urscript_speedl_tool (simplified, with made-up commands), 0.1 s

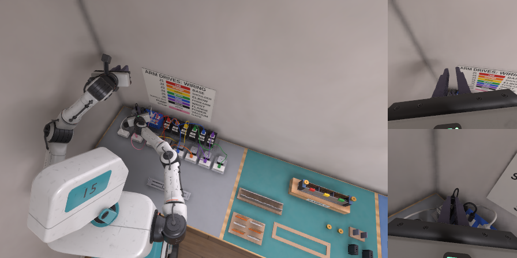R -341 1157 827, -30 46 84, 94 0 33, 11. L -284 667 687, 1 49 87, 100 0 -1, 21. Base. Camera 1274, 2 86 51, 100 -3 0

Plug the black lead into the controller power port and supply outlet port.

right: speedl(in_tool([-0.021, 0.005, 0.013, 0.00, 0.00, 0.00]), a=5)
right: rq_move(255)
left: speedl(in_tool([0.000, 0.000, 0.000, 0.00, 0.00, 0.00]), a=5)
left: rq_move(214)
set_base([0.000, 0.000, 0.00])
